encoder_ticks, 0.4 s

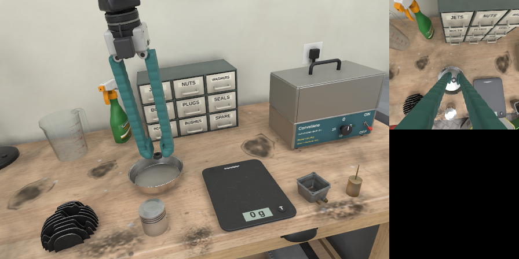R joints -77 36 61 -6 78 44, 327 965 100, 11 6 -99, 56 -83 2, 23. Torso joints 237. Camera -74 523 450, 70 54 -47, 56 -82 -10
1174,2456,2743,1985,2941,2546,23,237

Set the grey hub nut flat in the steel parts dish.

1169,2457,2768,1993,2913,2552,13,237
